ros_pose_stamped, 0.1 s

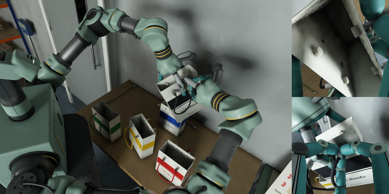R 585 -46 1393, -1 96 -26, 81 -15 -56, 6, tips 0 -12 132, 8 4 133, -10 7 133. L 569 0 1338, 42 -21 -88, -9 -98 19, 67, tips 0 50 147, 31 -22 145, -30 -21 144. Base. Camera 224 -480 1801, 29 67 -68, 94 -35 6
right_pose: {position: {x: 0.5852, y: -0.0460, z: 1.3935}, orientation: {x: -0.706, y: -0.366, z: -0.276, w: 0.540}}
right_gripper: {position: 0.0062}
right_thumb: {thumb_x: 0.0000, thumb_y: -0.0118, thumb_z: 0.1322}
right_index: {index_x: 0.0083, index_y: 0.0043, index_z: 0.1326}
right_middle: {middle_x: -0.0100, middle_y: 0.0071, middle_z: 0.1331}
left_pose: {position: {x: 0.5686, y: -0.0005, z: 1.3381}, orientation: {x: 0.970, y: -0.024, z: 0.218, w: 0.103}}
left_gripper: {position: 0.0667}
left_thumb: {thumb_x: 0.0000, thumb_y: 0.0500, thumb_z: 0.1467}
left_index: {index_x: 0.0307, index_y: -0.0222, index_z: 0.1452}
left_middle: {middle_x: -0.0295, middle_y: -0.0208, middle_z: 0.1444}
base: {forward: 0.0000, left: 0.0000, turn_left: 0.000}

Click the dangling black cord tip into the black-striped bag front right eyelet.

right_pose: {position: {x: 0.5854, y: -0.0483, z: 1.3941}, orientation: {x: -0.706, y: -0.366, z: -0.275, w: 0.540}}
right_gripper: {position: 0.0338}
right_thumb: {thumb_x: 0.0000, thumb_y: -0.0308, thumb_z: 0.1322}
right_index: {index_x: 0.0263, index_y: 0.0153, index_z: 0.1326}
right_middle: {middle_x: -0.0260, middle_y: 0.0151, middle_z: 0.1321}
left_pose: {position: {x: 0.5690, y: 0.0013, z: 1.3379}, orientation: {x: 0.970, y: -0.021, z: 0.218, w: 0.105}}
left_gripper: {position: 0.0515}
left_thumb: {thumb_x: 0.0000, thumb_y: 0.0364, thumb_z: 0.1447}
left_index: {index_x: 0.0272, index_y: -0.0197, index_z: 0.1449}
left_middle: {middle_x: -0.0274, middle_y: -0.0129, middle_z: 0.1433}
base: {forward: 0.0001, left: -0.0002, turn_left: 0.000}
